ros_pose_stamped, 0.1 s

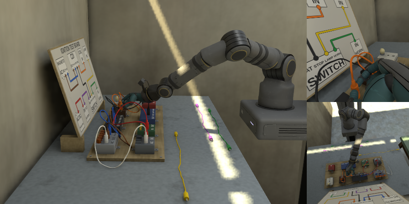R 683 -30 82, 79 23 -57, 29 -96 1, 3, tips 15 27 90, 16 48 92, 6 37 53. Base. Camera 536 1353 470, 1 -97 -26, -100 -1 1
pose: {position: {x: 0.6832, y: -0.0298, z: 0.0821}, orientation: {x: -0.876, y: -0.134, z: -0.458, w: 0.062}}
gripper: {position: 0.0028}
thumb: {thumb_x: 0.0151, thumb_y: 0.0271, thumb_z: 0.0904}
index: {index_x: 0.0157, index_y: 0.0481, index_z: 0.0917}
middle: {middle_x: 0.0056, middle_y: 0.0369, middle_z: 0.0532}
base: {forward: 0.0000, left: 0.0000, turn_left: 0.000}

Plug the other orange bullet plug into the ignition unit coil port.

pose: {position: {x: 0.7003, y: -0.0178, z: 0.0730}, orientation: {x: -0.880, y: -0.118, z: -0.457, w: 0.052}}
gripper: {position: 0.0002}
thumb: {thumb_x: 0.0168, thumb_y: 0.0425, thumb_z: 0.0819}
index: {index_x: 0.0183, index_y: 0.0339, index_z: 0.0823}
middle: {middle_x: 0.0055, middle_y: 0.0369, middle_z: 0.0538}
